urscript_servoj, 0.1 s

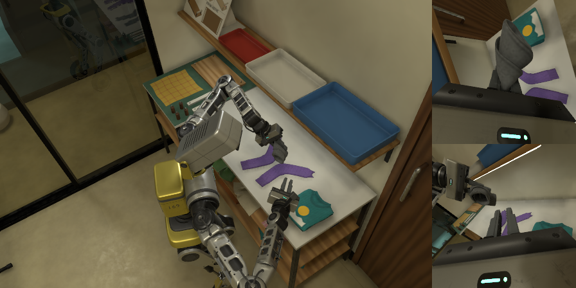R joints 109 74 -116 136 142 0 140, 399 -85 1094, 47 86 -17, 83 -50 -26, 12. L joints 107 45 -83 127 -101 76 -25, 428 78 1105, 55 -29 -78, -74 25 -62, 13. Torso joints 400. Base. Camera 88 -870 2331, 4 65 -76, 98 -18 -11
servoj([1.8964, 1.2963, -2.0319, 2.3789, 2.4822, -0.0036, 2.4460]) # right
rq_move(227) # right
servoj([1.8727, 0.7891, -1.4540, 2.2106, -1.7632, 1.3229, -0.4331]) # left
rq_move(226) # left
set_torso([0.400])
set_base([0.000, 0.000, 0.0000])

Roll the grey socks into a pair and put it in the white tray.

servoj([1.8984, 1.2962, -2.0344, 2.3794, 2.4821, -0.0023, 2.4460]) # right
servoj([1.9587, 0.8882, -1.4196, 2.2544, -1.6573, 1.4371, -0.4588]) # left
rq_move(238) # left
set_base([0.000, 0.000, 0.0001])
